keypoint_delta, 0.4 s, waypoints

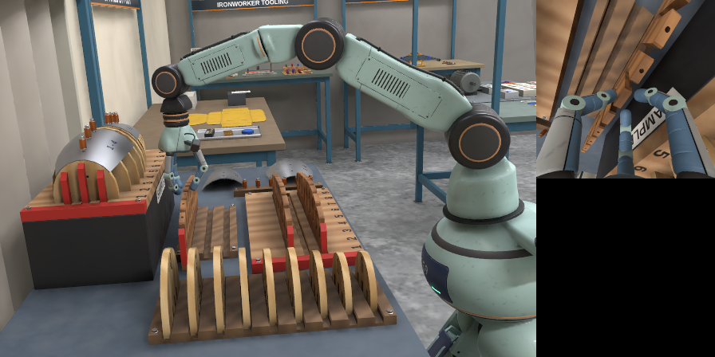R -223 380 1277, 1 100 1, -100 1 -7, 30, tips 0 -23 146, 20 11 147, -20 12 147. Base. Camera 517, -1 28 96, 100 5 0

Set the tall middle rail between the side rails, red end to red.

R502516499468500498528499502t500518494i479488490m521487489
